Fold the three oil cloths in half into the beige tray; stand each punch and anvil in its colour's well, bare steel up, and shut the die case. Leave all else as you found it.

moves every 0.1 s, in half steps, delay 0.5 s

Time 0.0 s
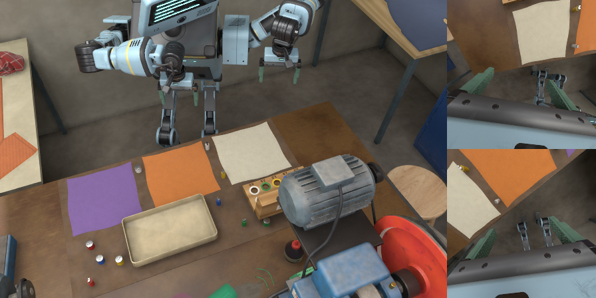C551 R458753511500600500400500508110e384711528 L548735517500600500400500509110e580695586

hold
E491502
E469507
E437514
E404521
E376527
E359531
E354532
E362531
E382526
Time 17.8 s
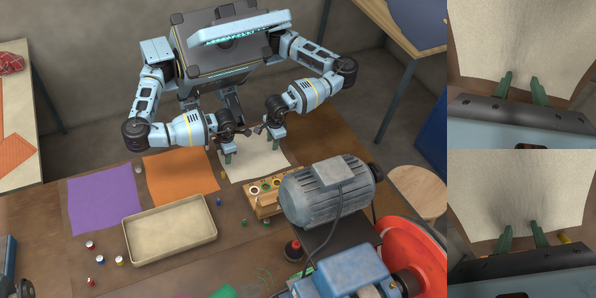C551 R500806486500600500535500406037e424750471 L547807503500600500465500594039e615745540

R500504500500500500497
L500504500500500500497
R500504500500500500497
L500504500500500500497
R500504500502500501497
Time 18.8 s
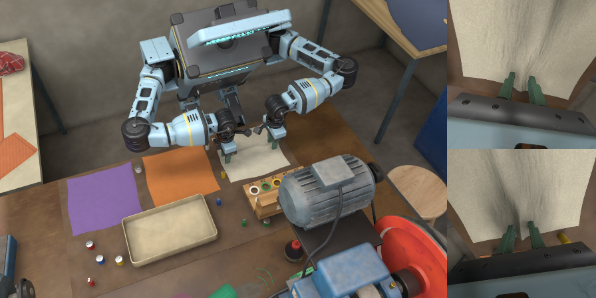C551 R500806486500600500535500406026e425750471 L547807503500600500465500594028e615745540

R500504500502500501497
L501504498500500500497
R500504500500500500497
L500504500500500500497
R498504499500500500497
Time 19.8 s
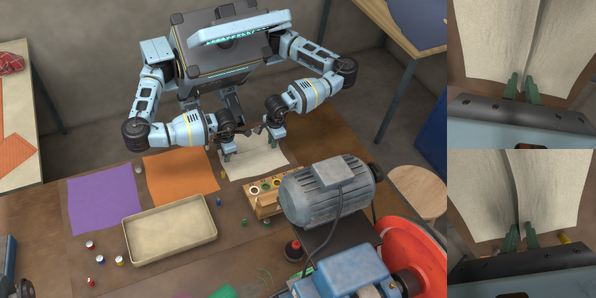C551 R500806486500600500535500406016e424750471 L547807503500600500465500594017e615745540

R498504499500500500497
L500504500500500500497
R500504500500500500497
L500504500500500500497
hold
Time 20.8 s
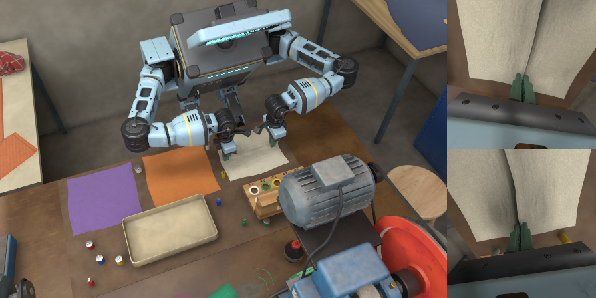C551 R500806486500600500535500406003e424750471 L547807503500600500465500594002e615745540

R501502498 L502504501500500500490
R501494498 L500494500
R501482498 L500482500
R500466500 L500468500
R499456502 L500458500
R500454500 L500452500
R498454499 L500452500
R500454500 L500454500e500468504
R500454500 L500456500
R500454500 L500454500
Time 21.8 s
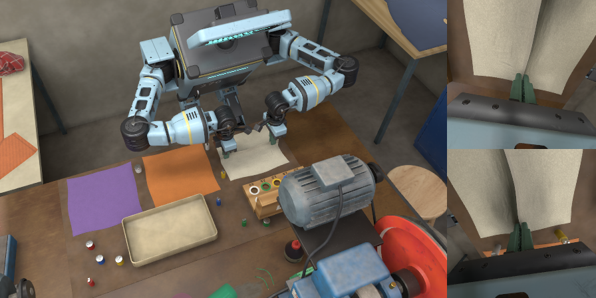C551 R500801486501600500535500406003e424749471 L547802503500600500465500594002e615743540

R500456500e506472502 L500454500
R500456500e503466503 L500454500
R500454500499500502500e506472502 L500454500
R500454500e506476502 L499454502
R500456500 L499454502
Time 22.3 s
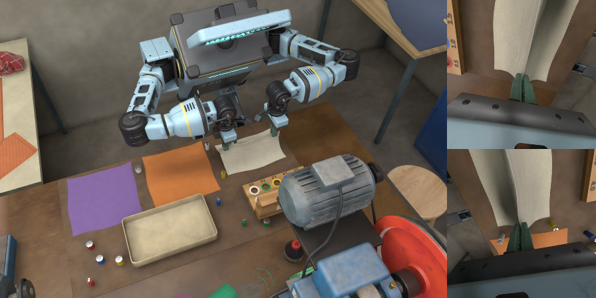C551 R500788486501600500535500406003e425742471 L547790503500600500465500594002e615736541

R500454500 L500454500
R500456500 L500456500
R501458498 L500458500
R500464500 L500462500
R500470500e498474506 L500470500
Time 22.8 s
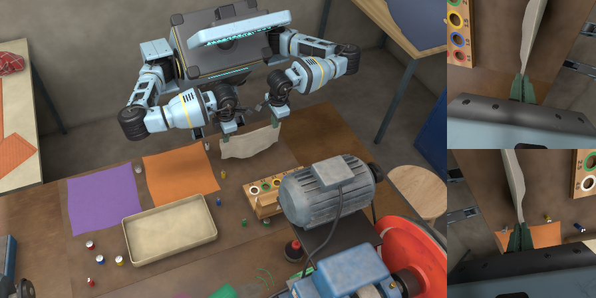C551 R500776486500600500535500406003e426735472 L547777503500600500465501594002e614730542

R500480500e495472507 L500480500
R500490500 L500490500
hold
hold
hold
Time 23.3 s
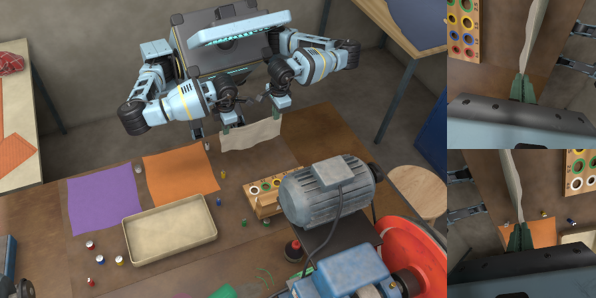C551 R500765486500600500535500406003e427728473 L547765503500600500465500594002e612724542

hold
hold
hold
hold
hold
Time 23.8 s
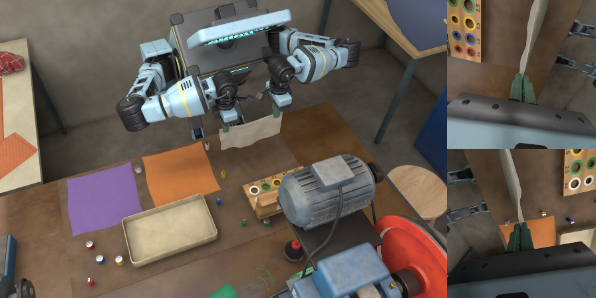C551 R500763486500600500535500406003e426726474 L547764503500600500465500594002e612723542

B500499500
B500496500
B500492500
B500488500
B500485500
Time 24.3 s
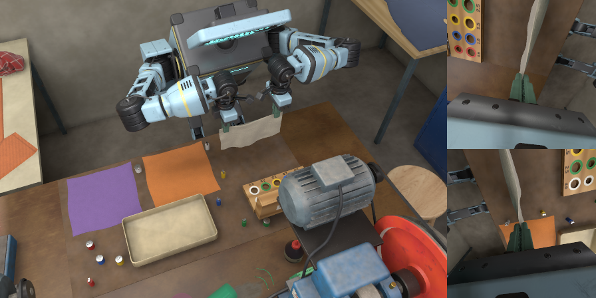C551 R500763486500600500535500406003e426726474 L547764503500600500465500594002e612723542

B501482500
B501478500
R499500497 B501475500
B501472500
B501470500
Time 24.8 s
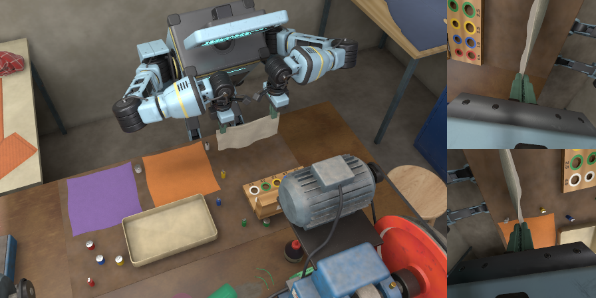C551 R496763485500600500535500406003e423726473 L544764502500600500465500594002e609723541

B501468501
B501466501
B501464500
B501463500
B501462500
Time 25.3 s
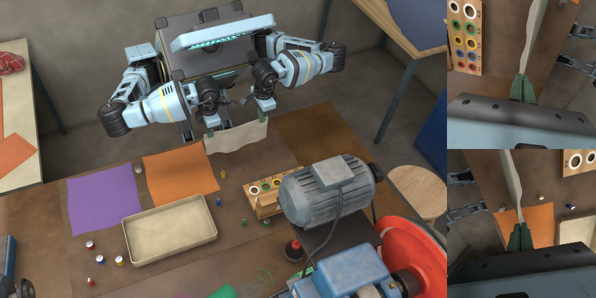C551 R483763479500600500535500406003e409726467 L530764496500600500465500594002e595723535

B502461501
B502460500
B501460500
B501461500
B501462501
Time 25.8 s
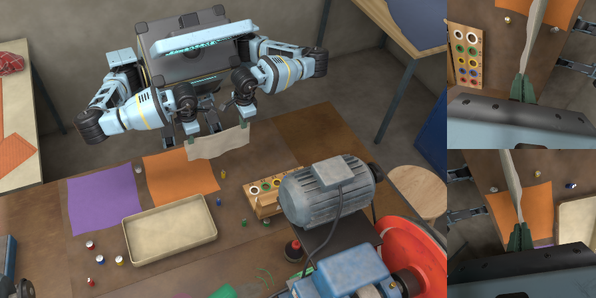C551 R467763472500600500535500406003e395726461 L514764490500600500465500594002e581723530

B501463501
B501465500
B501467500
B501468500
B501470500
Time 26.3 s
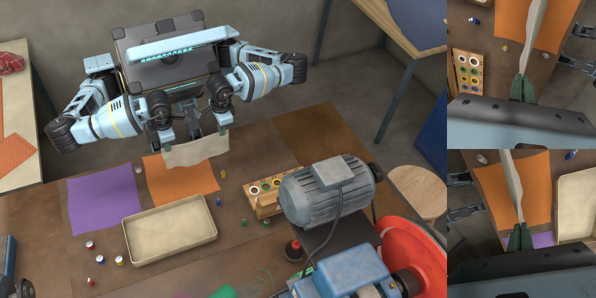C551 R445763463500600500535500406003e372726451 L493764481500600500465500594002e558723520

B501473500
B501477500
B501480501
B501483501
B501486500
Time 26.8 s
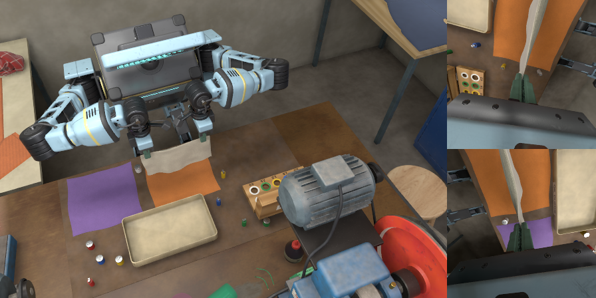C551 R429763457500600500535500406003e356726444 L476764474500600500465500594002e541723514

B500489500
B500493500
hold
hold
hold
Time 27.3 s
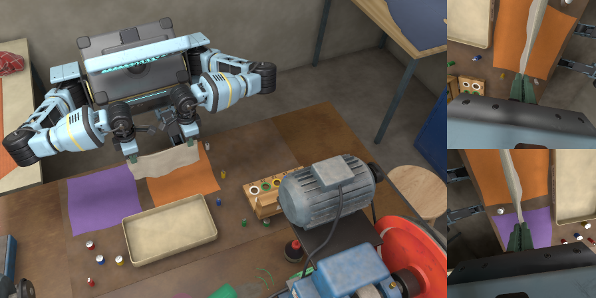C551 R419763452500600500536500407003e346726440 L467764470500600500465500594002e532723510

hold
hold
hold
hold
hold
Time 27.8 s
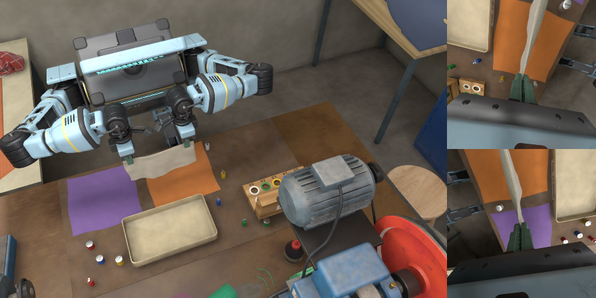C551 R418763452500600500536500407003e345726440 L465764470500600500465500594002e530723509

hold
R501500485496500499500 L501500485496500499500
R504500467494500498500 L504500467494500498500
R506502451491500496500 L508500452491500496500
R509502441489500496500 L509502441489500496500
R509500437487500495500 L509500437487500495500
R509500437487500495500 L507500436487500495500
R509500435487500495500e496500500 L508500434485500494500e482492487
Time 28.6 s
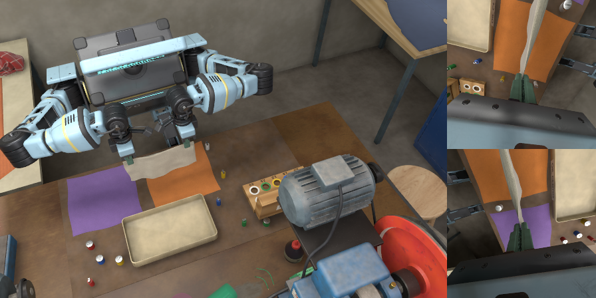C551 R418763450501600498536498407003e344726440 L466764468501600498465502594002e529723508

R509500435487500495500e496500500 L509500435485500494500
R509500435485500494500e500500500 L509498435485500494500
R509500437485500494500 L509500437487500495500
R507500436487500495500 L509500437487500495500
R508500434487500495500 L509500435487500495500
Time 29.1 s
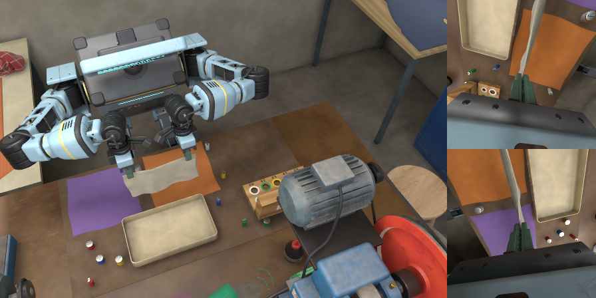C551 R420763434504599488535487407003e344728439 L468764452505599488465513593002e525723504

R509500435487500495500 L508500434485500494500
R511500438487500495500 L509500437485500494500
R514506439487500495500 L513504438487500495500
R516510440489500496500e511506498 L516510440488500498500
R520514441491500496500e518502498 L520514441491500496500
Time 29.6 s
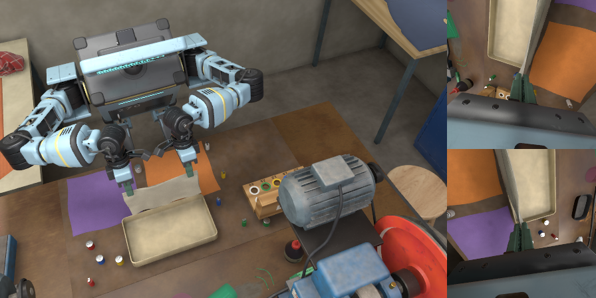C551 R422763417509597476534474410003e344729439 L470764434509597476466526590002e519723500

R521516444491500496500 L521516444491500496500
R520522448491500496500 L520520448491500496500e485512488
R518526451493500495500 L518526451493500497500e483510487
R516534463 L515532461
R511538472498500499500 L511536472
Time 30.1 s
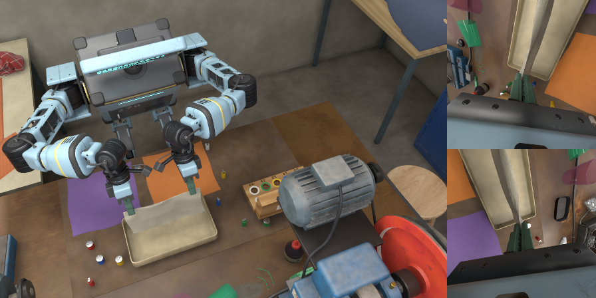C551 R426765400513593466533464413003e348730438 L473766417513593466467537587002e514726495

R507534481 L507534481
R505522487 L507524488
R503510493 L503512493
R501504498
hold
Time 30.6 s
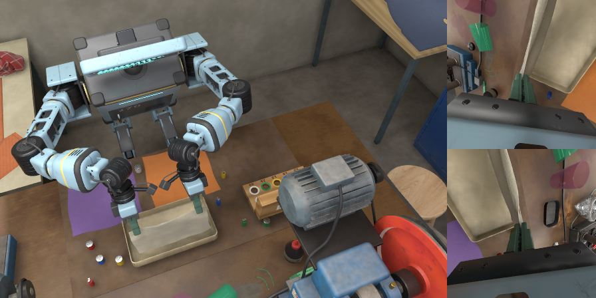C551 R430771388515591461532458415003e352734437 L478772406515591461468542585002e510729492

hold
hold
hold
hold
hold
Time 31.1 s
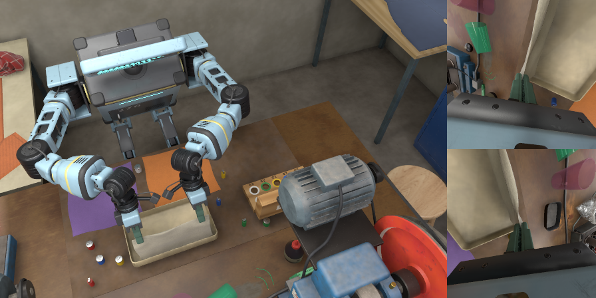C551 R432776385515591461532458415003e354737437 L479777402515591461468542585002e509732491

hold
hold
hold
hold
hold
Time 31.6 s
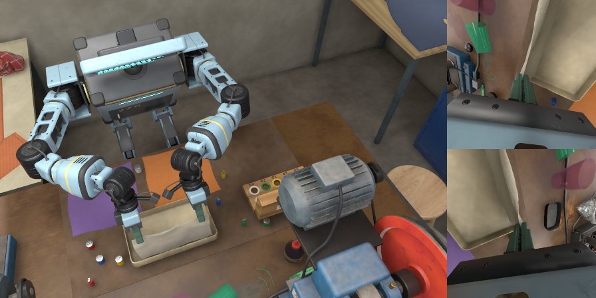C551 R431776385515591461532458415003e354737437 L479777403515591461468542585002e509732491

hold
hold
hold
hold
R501502496 L501502496
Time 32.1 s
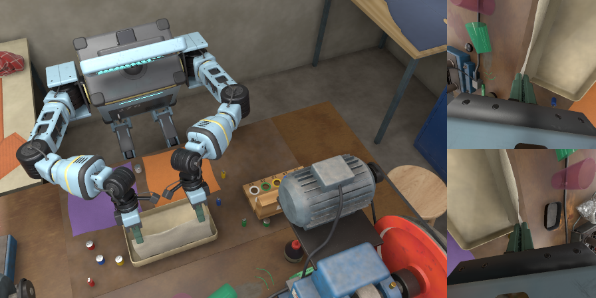C551 R431776385515591461532458415003e354737437 L479777403515591461468542585002e509732491

R503504493 L503504493
R503506493 L502506494
R501508498 L501508498
R499510508 L497510507
R494510515 L495512513
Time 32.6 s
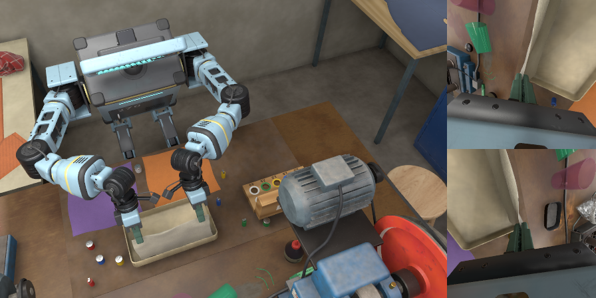C551 R432776385515591461532458415003e354737437 L479777402515591461468542585002e509732491

R494512517 L494512517
R494512517 L494514517
R494512517 L496514518
R494512517 L496512518
R494514517 L494512517
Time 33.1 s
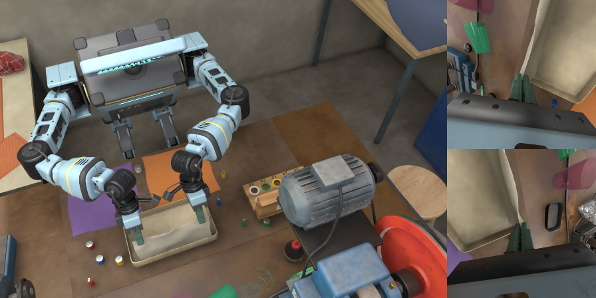C551 R432778385515591461532458415003e354738437 L479779403515591461468542585002e509733491

R494514517 L494512517
R494514517 L494514515
R494512517e487498501 L494514515
R492514514 L494514515
R494514515 L494514515
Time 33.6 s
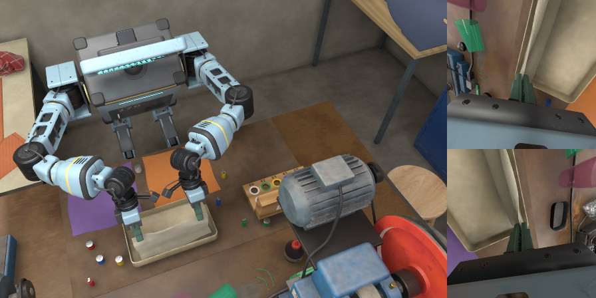C551 R430782390515591461532458415003e350740437 L477783408515591461468542585002e513735493

R494516515 L494516515
R494514515 L494516515
R492514514 L494514517e507496505
R494514517 L494514517
R494514515 L494514515
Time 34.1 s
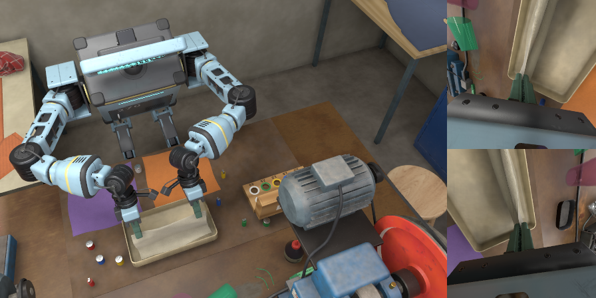C551 R428785394515591461532458415003e347740437 L476786411515591461468542585002e515736494

R494514515 L495516513
R494516515 L495516513
R494516515 L494514515
R494516515 L494514515
R494516515 L494514515
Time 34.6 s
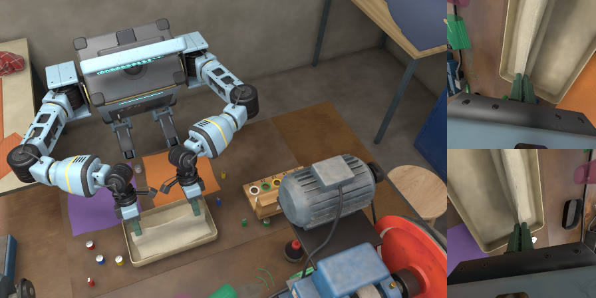C551 R427789398515591461532458415003e344742437 L474790416515591461468542585002e518737495

R494516515 L495516513
R495514513 L495516513
R495516513 L495516513
R495516513 L494516515
R495516513 L495518513
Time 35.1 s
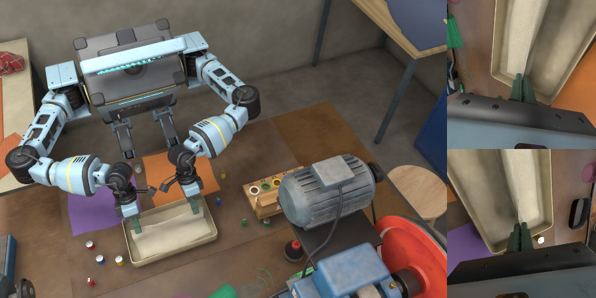C551 R425793402515591461532458415003e342744437 L473794420515591461468542585002e519738496

R495516513 L497518514
R495516513 L495516513
R496514511 L496512511
R496510509 L497510507
R498506506e497496501 L498508506
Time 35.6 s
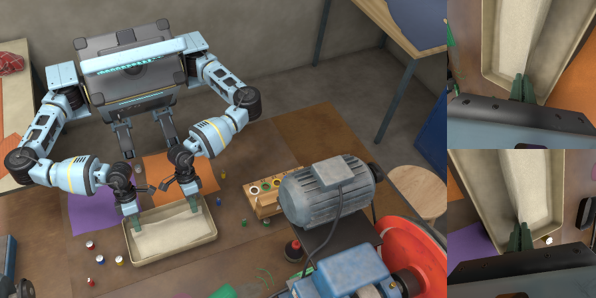C551 R424798406515591461532458415003e340747438 L471799424515591461468542585002e520741496

R499504502
hold
hold
hold
R500498500500500500515 L500500500498500499516
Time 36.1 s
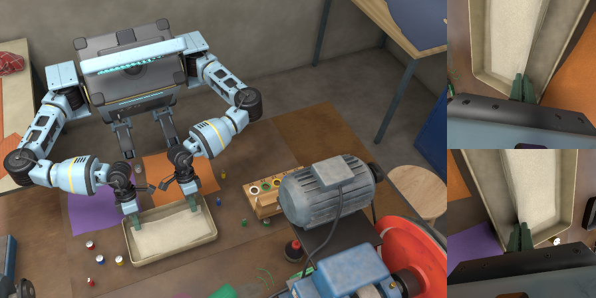C551 R423801409515591461532458415003e339748438 L470802426515591461468542585002e521742497

hold
hold
hold
hold
hold
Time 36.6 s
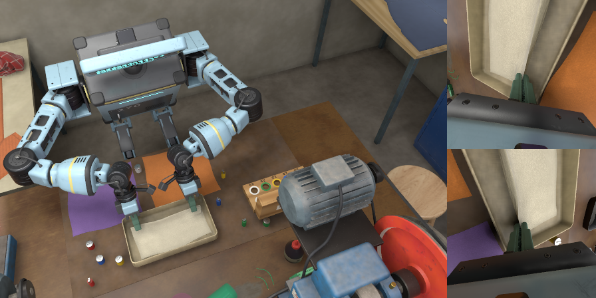C551 R423801409515591461532458415003e339748438 L470802426515591461468542585003e521742497

R498492506 L499492504
R496484509 L496482509
R495474513 L495472513
R492470514 L494468515
R494466517 L494466517
R494466515 L494466517
R495468513 L495468513
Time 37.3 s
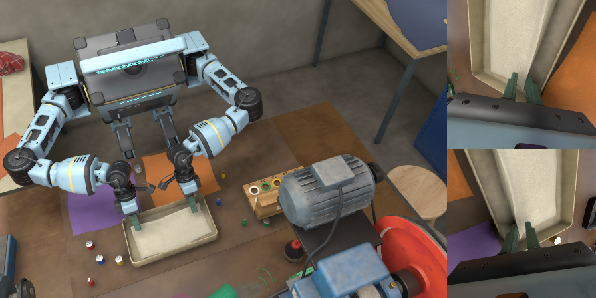C551 R422800409515591461532458415018e338747438 L470801427515590460468543585018e521742497

R495472513 L496472511
R496478509 L496478509e502480505
R497484507 L497486507
R499492504 L499492504
L499498502
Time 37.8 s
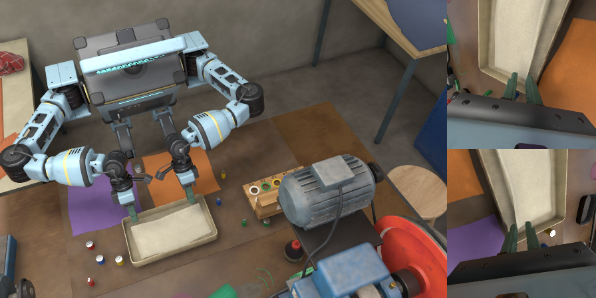C551 R421791414515591461532458415018e336743438 L468792431515590460468543585018e523737498

hold
hold
R505500521504500501532 L506502519506500502532
R511502545511500504500 L510502542511500504500
R517502568517500506500e532488495 L516502566517500506500
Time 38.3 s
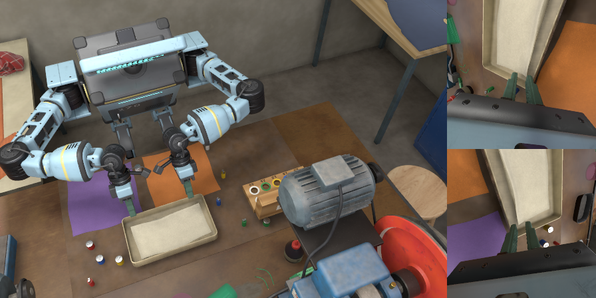C551 R420787415515591461532458415018e336741439 L468788433515590460468543585018e523734499

R520502582521500508500 L519504580522500508500
R520502589522500510500 L523504588524500509500
R522502589524500509500 L522502589524500509500e543498544
R521502591524500509500 L522504589524500509500e541496545
R521502591522500508500 L521504587522500508500
R520502584522500508500 L520502582522500508500
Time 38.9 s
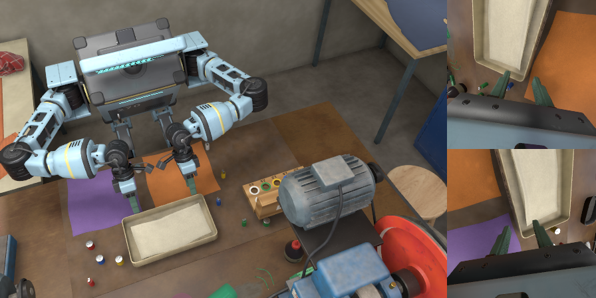C551 R422788424513594467533465412050e339740438 L469788441512593467467536588050e527734502

R517500573521500508500e540496500 L517500573521500508500
R513500556515500506500e532494501 L513502556515500506500
R510500540511500504500e523502500 L509502540511500504500
R505502521 L505502521
R502500507
